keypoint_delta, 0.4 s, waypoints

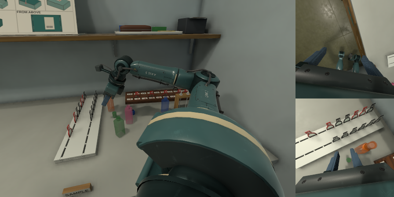R -199 300 518, -52 84 15, 4 -15 99, 34. L -518 161 -53, 0 100 0, 39 0 92, 110. Base. Head -67 29. Camera 408, 0 49 87, 100 0 0

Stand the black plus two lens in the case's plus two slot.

R423521493514503470485502467 L500500500 B500500500
